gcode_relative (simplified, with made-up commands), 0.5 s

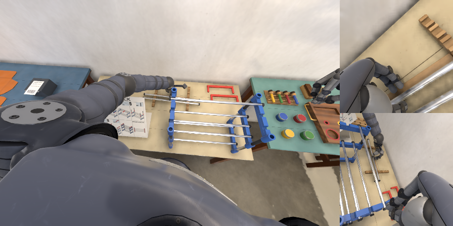R 468 -280 522, 0 1 -100, 43 90 1, 0, tips 13 41 124, 24 47 125, 6 51 124, -10 41 61, -21 40 55. L 611 247 34, -22 -7 -97, -93 -28 23, 22, tips 15 -28 124, 24 -65 125, 7 -65 125, -9 -40 66, -21 -39 60. Base. Head 25 63. Camera 108 26 821, 41 19 -89, 42 -91 0

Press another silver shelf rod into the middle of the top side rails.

T2 G91 G1 X-1.3 Y-0.3 Z-4.8 A0.0 B0.0 C0.0 S19.6
T2 M100 (thumb) -0.1 -2.6 -0.1
T2 M100 (index) -0.8 2.9 -0.1
T2 M100 (middle) -0.2 2.9 -0.1
